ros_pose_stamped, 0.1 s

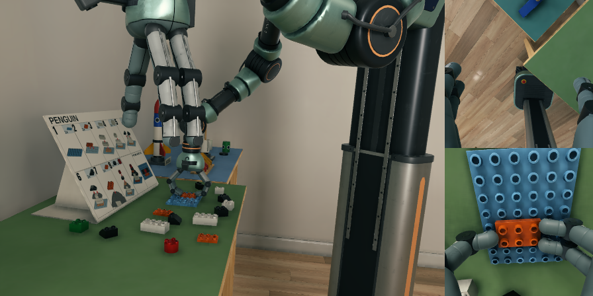R 198 -468 8, 1 0 -100, 79 -61 1, 41, tips 0 -30 128, 12 28 129, -12 28 129. L 593 191 314, 0 0 -100, 0 -100 0, 126, tips 0 75 145, 12 -74 147, -12 -74 147. Base. Camera 739 558 349, -53 -83 -15, -84 53 6
right_pose: {position: {x: 0.1984, y: -0.4681, z: 0.0084}, orientation: {x: 0.898, y: 0.439, z: 0.004, w: 0.003}}
right_gripper: {position: 0.0412}
right_thumb: {thumb_x: 0.0000, thumb_y: -0.0301, thumb_z: 0.1283}
right_index: {index_x: 0.0115, index_y: 0.0282, index_z: 0.1293}
right_middle: {middle_x: -0.0115, middle_y: 0.0282, middle_z: 0.1292}
left_pose: {position: {x: 0.5925, y: 0.1910, z: 0.3142}, orientation: {x: 1.000, y: 0.000, z: -0.001, w: 0.001}}
left_gripper: {position: 0.1261}
left_thumb: {thumb_x: 0.0000, thumb_y: 0.0751, thumb_z: 0.1454}
left_index: {index_x: 0.0115, index_y: -0.0741, index_z: 0.1465}
left_middle: {middle_x: -0.0115, middle_y: -0.0741, middle_z: 0.1465}
base: {forward: 0.0000, left: 0.0000, turn_left: 0.000}

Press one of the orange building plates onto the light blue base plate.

right_pose: {position: {x: 0.1982, y: -0.4679, z: -0.0009}, orientation: {x: 0.899, y: 0.438, z: 0.004, w: 0.001}}
right_gripper: {position: 0.0262}
right_thumb: {thumb_x: 0.0000, thumb_y: -0.0243, thumb_z: 0.1281}
right_index: {index_x: 0.0115, index_y: 0.0249, index_z: 0.1296}
right_middle: {middle_x: -0.0115, middle_y: 0.0250, middle_z: 0.1295}
left_pose: {position: {x: 0.5934, y: 0.1899, z: 0.3144}, orientation: {x: 1.000, y: 0.000, z: -0.001, w: 0.000}}
base: {forward: 0.0001, left: 0.0000, turn_left: 0.000}
